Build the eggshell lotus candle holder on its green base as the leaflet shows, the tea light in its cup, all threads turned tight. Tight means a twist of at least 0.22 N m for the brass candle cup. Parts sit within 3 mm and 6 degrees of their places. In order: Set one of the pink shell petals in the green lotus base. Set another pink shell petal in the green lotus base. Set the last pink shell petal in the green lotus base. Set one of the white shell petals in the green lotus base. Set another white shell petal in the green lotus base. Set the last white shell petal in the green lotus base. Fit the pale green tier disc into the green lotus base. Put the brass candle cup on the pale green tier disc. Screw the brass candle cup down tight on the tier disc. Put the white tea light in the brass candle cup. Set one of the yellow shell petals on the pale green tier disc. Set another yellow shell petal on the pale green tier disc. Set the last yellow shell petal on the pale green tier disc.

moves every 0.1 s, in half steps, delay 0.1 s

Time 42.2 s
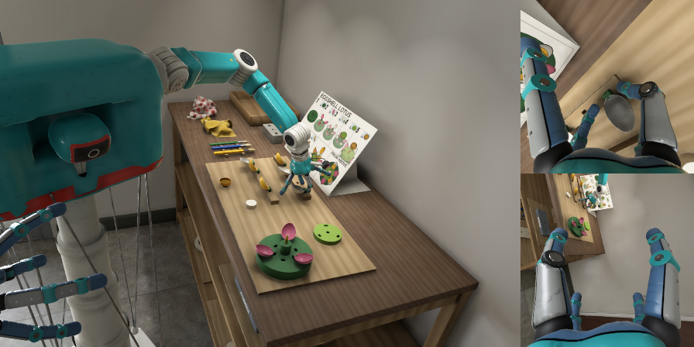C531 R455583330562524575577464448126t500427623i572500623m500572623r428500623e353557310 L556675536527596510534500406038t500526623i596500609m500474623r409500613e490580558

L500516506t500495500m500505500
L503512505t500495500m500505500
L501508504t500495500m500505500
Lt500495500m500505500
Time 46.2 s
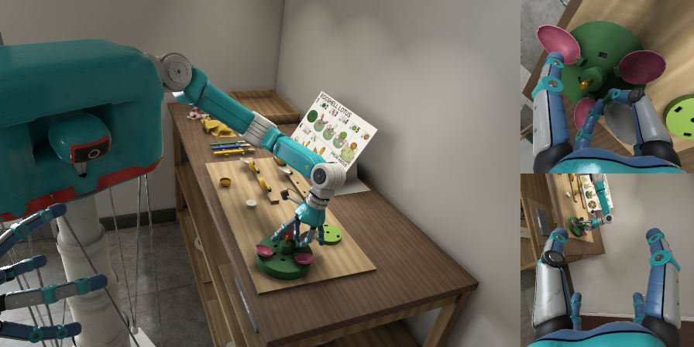C531 R455583330562524575577464448126t500427623i572500623m500572623r428500623e353557310 L544670454475596490468501595009t500511622i577500621m500488622r421500621e509614514

hold
hold
L499500502
L496504505498500499500
L494508504498498499500
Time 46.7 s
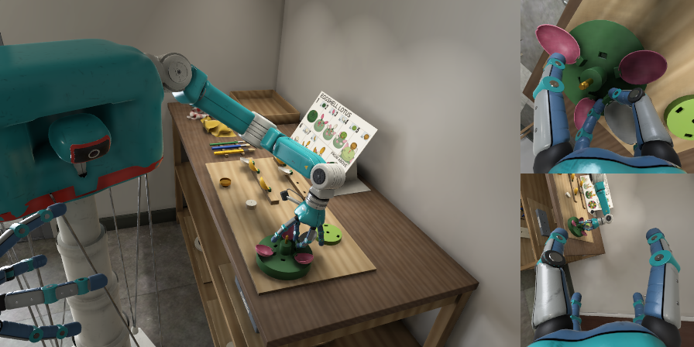C531 R455583330562524575577464448126t500427623i572500623m500572623r428500623e353557310 L544670454475596490468502595010t500512623i575500622m500488623r421500621e509615514

L497508503
L497508501
L499508502
L499508502
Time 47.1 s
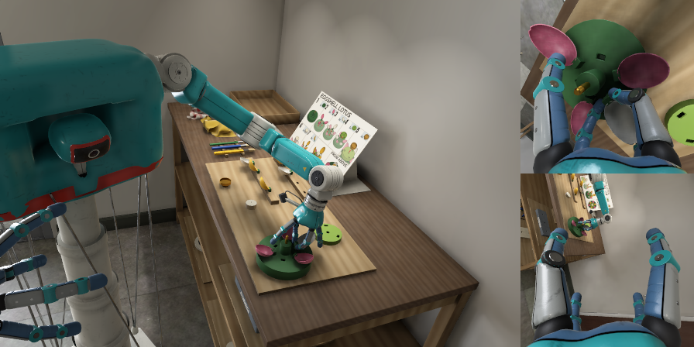C531 R455583330562524575577464448126t500427623i572500623m500572623r428500623e353557310 L543672454475596489467503595010t500512623i575500622m500488623r421500621e508615515

L497508501
L497508501
L499508502
L499508502
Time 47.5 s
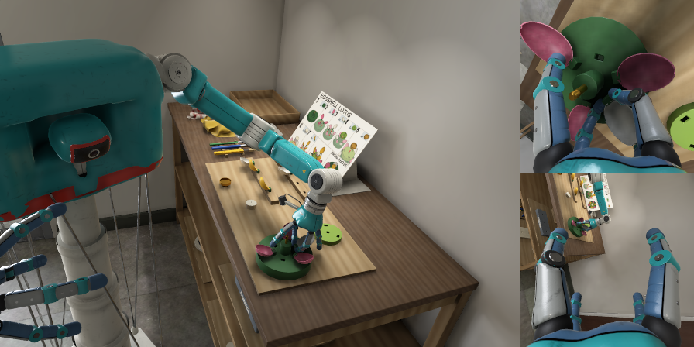C531 R455583330562524575577464448126t500427623i572500623m500572623r428500623e353557310 L543675455475596489468503595010t500512623i575500622m500488623r421500621e508616514

Lt500491495m500513493
L500504500t500489494m500516491
Lt500487493m500519489
Lt500485491m500522486
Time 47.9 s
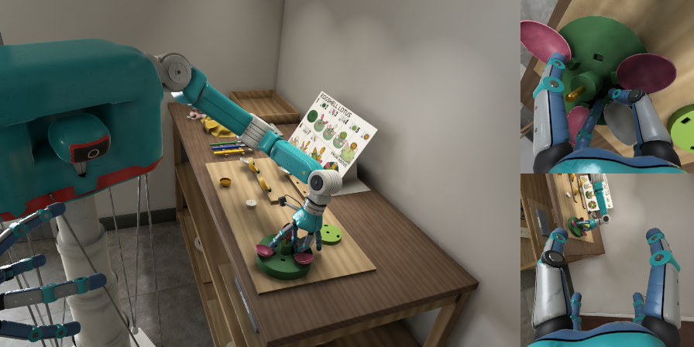C531 R455583330562524575577463448126t500427623i572500623m500572623r428500623e353557310 L543675455475596489467503595010t500511622i575500622m500488623r421500621e508616514

L500498500t500483489m500525483
Lt500483490
hold
Lm500524484
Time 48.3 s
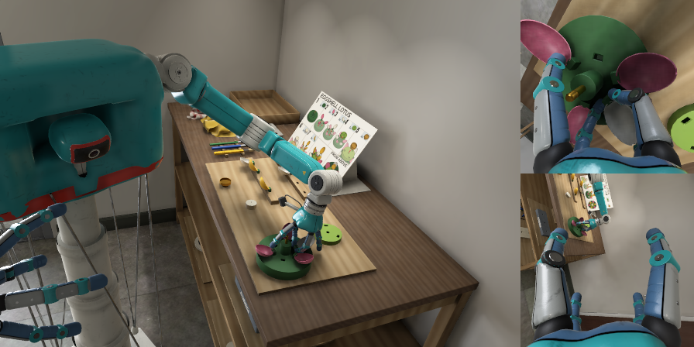C531 R455583330562524575577464448126t500427623i572500623m500572623r428500623e353557310 L543675455475596489467503595009t500511622i575500622m500488623r421500621e508616514

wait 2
Lt500491495m500513493
L500500500t500500499m500501500
Lt500502500m500499500
L497498501t500503500m500498500
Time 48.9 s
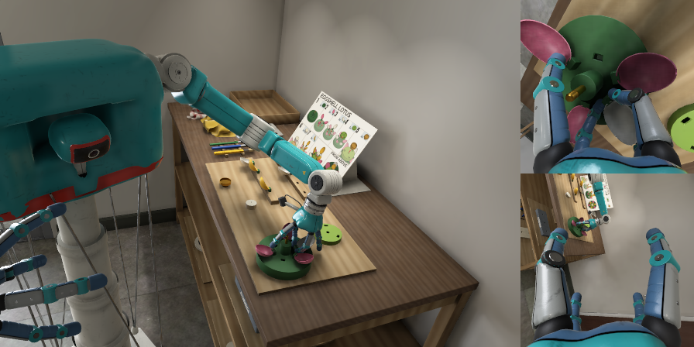C531 R455583330562524575577464448126t500427623i572500623m500572623r428500623e353557310 L543675454475596489467503595011t500511622i575500622m500488623r421500621e508616514

Lt500503500m500496500
L499494502t500508500i506500497m500491500r495500497
L499474504t500514501i512500494m500485500r491500494
L498454512500504500500t500511501i512500493m500485500r490500494
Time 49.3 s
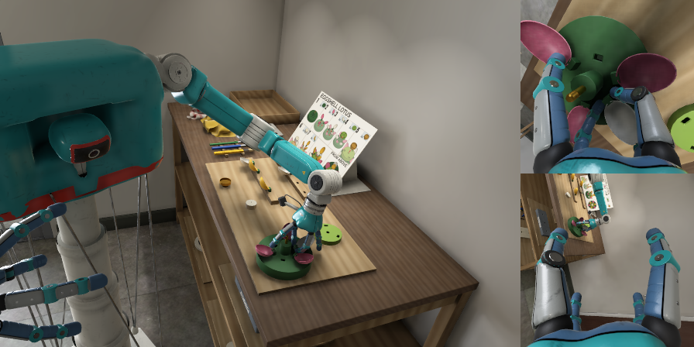C531 R455583330562524575577464448126t500427623i572500623m500572623r428500623e353557310 L543675455475596489467503595018t500516622i576500622m500485623r420500620e508616514

L498448550500528500500t500505500i511500493m500493500r490500493
L499452590500554500500t500501500r491500493
L501468614500574500500i506500496m500501500
L501484623502590501500r496500496
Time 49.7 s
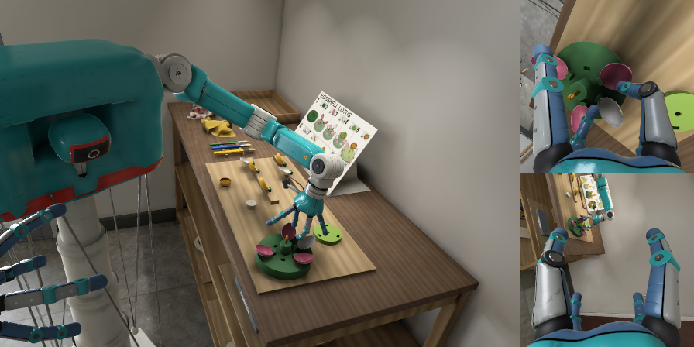C531 R455583329562524575577464448126t500427623i572500623m500572623r428500623e353557310 L543665465474596494488503599040t500526623i589500615m500473623r408500613e509609523

L500494618502598501500i503500497
L502500613502600501500i503500497
L502502606502600501500r499500499e480458552
L499504603500600500500e478450554
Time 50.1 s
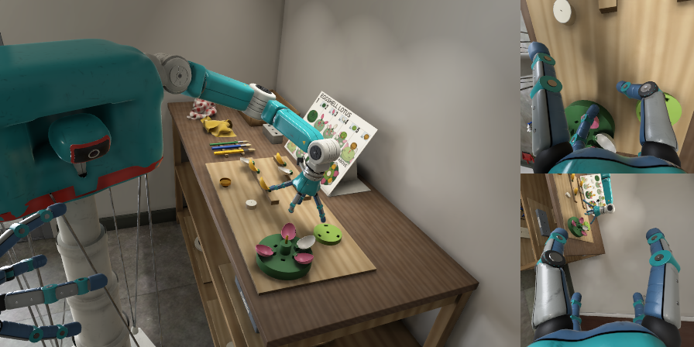C531 R455583330562524575577464448126t500427623i572500623m500572623r428500623e353557310 L543664492477596514556502583040t500526623i590500613m500473623r405500609e507598537

L500504601500600500500e475440555
L500504601503600499500r499500500e471432554
L500504601501600498500e468424550
L499504603501600498500
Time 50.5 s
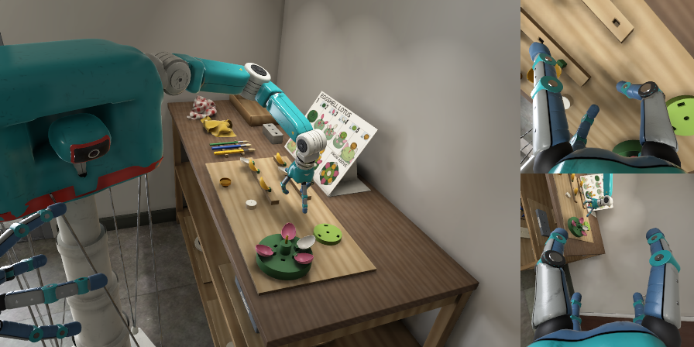C531 R455583330561524575577464448126t500427623i572500623m500572623r428500623e353557310 L544666515493596527598501521040t500526623i590500614m500473623r404500608e501585549

L501504608501602498500
L500506612501600498500
L501508616501596498500
L498510618500590500500e496438494
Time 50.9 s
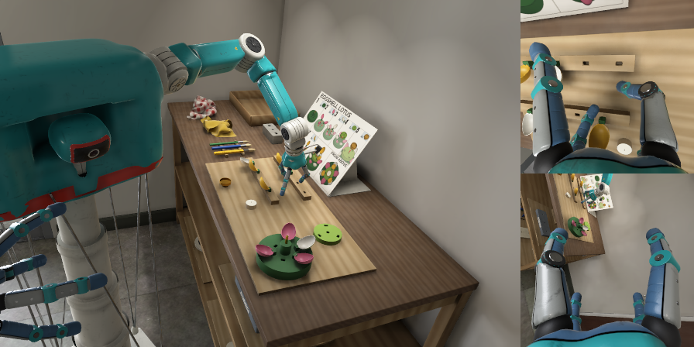C531 R455583330561524575577464448126t500427623i572500623m500572623r428500623e354557310 L545667539515596524585500447040t500526623i590500614m500473623r404500608e495564556

L500512601500572500500e499470496
L502510581501552498500e489500509
L503510566501538498500e478520520
L499520548500524500500e478534522
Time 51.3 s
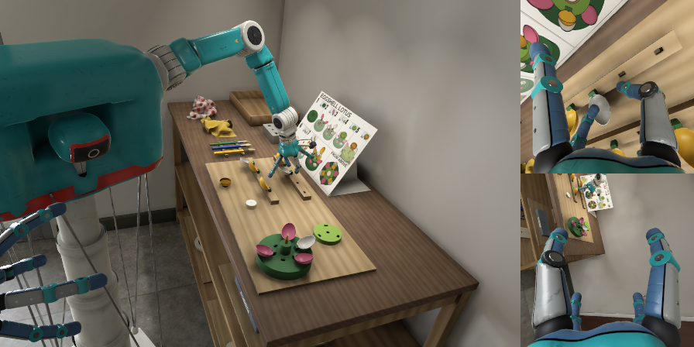C531 R455583330562524575577464448126t500427623i572500623m500572623r428500623e353557310 L545670560525596513545500410040t500526623i590500614m500473623r404500608e494557556

L500528525500514500500
L499520508
hold
L500498500
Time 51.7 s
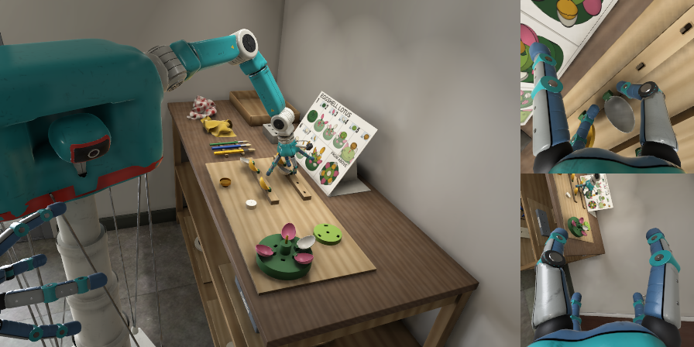C531 R455583330562524575577464448126t500427623i572500623m500572623r428500623e353557310 L545675567527596509533500406040t500526623i590500614m500473623r404500608e490564560

hold
hold
hold
Le484512511
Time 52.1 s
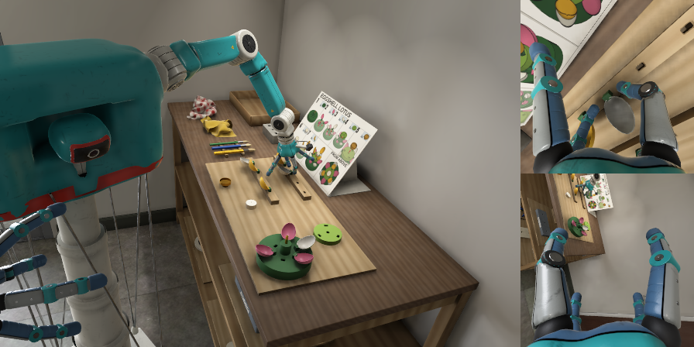C531 R455583330562524575577464448126t500427623i572500623m500572623r428500623e353557310 L545675567527596509533500406040t500526623i590500614m500473623r404500608e490564560

Le468522521
L497498503e464532524
Le461538523
Le457542521
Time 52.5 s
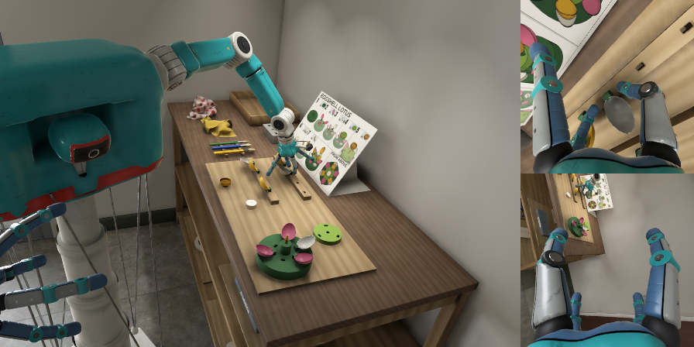C531 R455583330562524575577464448126t500427623i572500623m500572623r428500623e353557310 L545675567527596509533500406040t500526623i590500614m500473623r404500608e484568563

L499498502e458548518
Le458548513
L497498501e468542508
Le484522503
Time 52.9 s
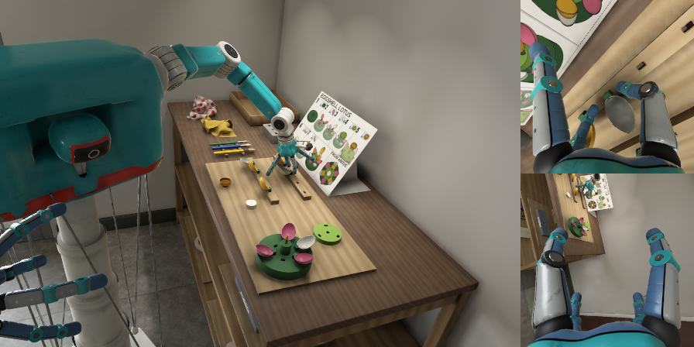C531 R455583330562524575577464448126t500427623i572500623m500572623r428500623e353557310 L545675567527596509533500406040t500526623i590500614m500473623r404500608e475578567

hold
hold
hold
hold
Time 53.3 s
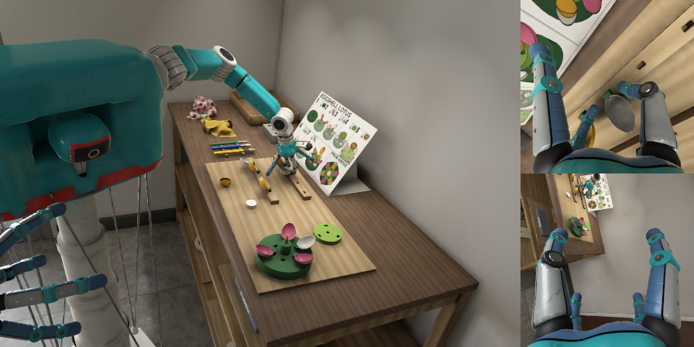C531 R455583330562524575577464448126t500427623i572500623m500572623r428500623e353557310 L545675567527596509533500406040t500526623i590500614m500473623r404500608e473581568

L499504502500498500500t500495500i506500495m500504500
L501512504
L501514504t500495500m500504500
L501512503t500495500i503500497m500504500
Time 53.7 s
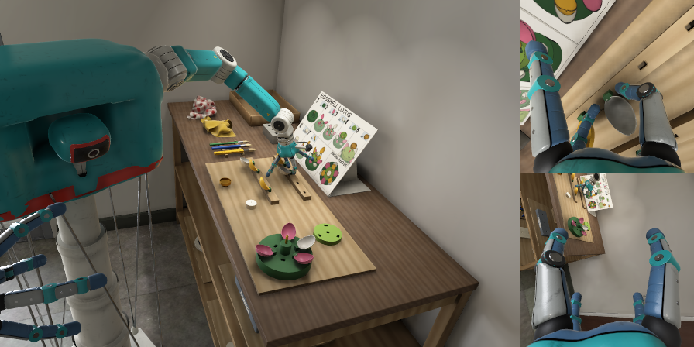C531 R455583330562524575577464448126t500427623i572500623m500572623r428500623e353557310 L545677567527596510534500406034t500523623i593500611m500476623r404500608e473582567

L501506503t500495500m500504500
L501502503t500495500m500504500
Lt500495500m500504500
Lt500495500m500504500
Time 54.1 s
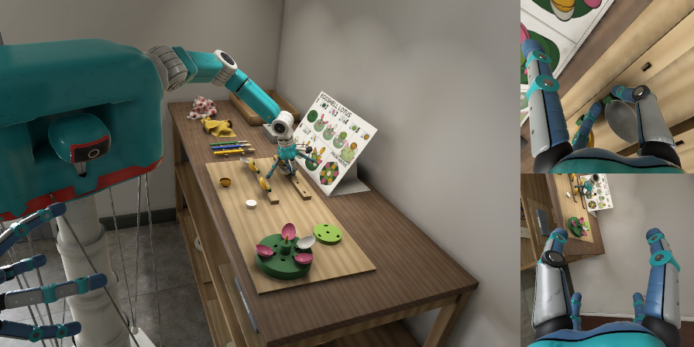C531 R455583330562524575577464448126t500427623i572500623m500572623r428500623e353557310 L546679568527596509534500406024t500517623i594500611m500480623r404500608e473584567

Lt500495500m500504500
Lt500495500m500504500
Lt500498500m500504500
Lt500501499m500505500
